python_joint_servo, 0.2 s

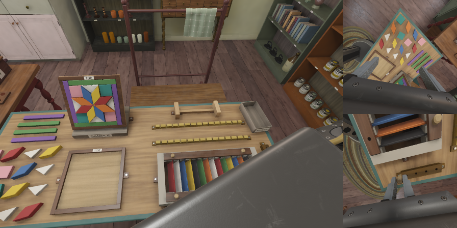R joints 46 97 -122 115 -14 -18 -156, 121 -541 111, 0 -1 -100, 92 -39 0, 17. L joints 117 32 -135 51 -82 35 -162, 638 517 431, -1 0 -100, 99 11 -2, 110. Torso joints 911. Camera 139 5 803, 52 -30 -80, -46 -89 3
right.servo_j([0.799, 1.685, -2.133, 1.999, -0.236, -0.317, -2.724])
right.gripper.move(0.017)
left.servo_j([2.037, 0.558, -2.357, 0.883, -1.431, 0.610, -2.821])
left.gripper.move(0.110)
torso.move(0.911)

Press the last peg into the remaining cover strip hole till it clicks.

right.servo_j([0.753, 1.636, -2.157, 2.136, -0.172, -0.487, -2.692])
right.gripper.move(0.000)
left.servo_j([2.033, 0.557, -2.358, 0.880, -1.430, 0.609, -2.818])
